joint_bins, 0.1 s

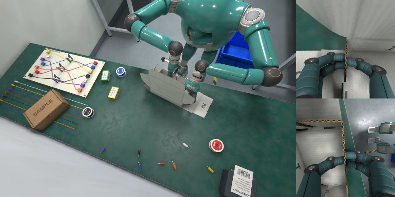R joints 119 48 -79 109 -88 86 88, 459 -36 40, 6 -1 -100, -100 1 -6, 0, tips 0 -9 129, 12 5 130, -12 5 130. L joints 99 60 -71 120 -140 82 -5, 585 115 24, 67 -1 -74, -3 -100 -1, 0, tips 0 8 128, 12 -8 128, -12 -7 132. Torso joints 355. Base. Camera 913 165 824, -28 -30 -91, -52 85 -12

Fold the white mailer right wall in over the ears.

127 126 129 118 136 131 120 1 128 128 128 128 128 128 128 128 128 125 129 126 133 114 128 133 0 128 128 128 128 128 128 128 128 128 128 128 128 128
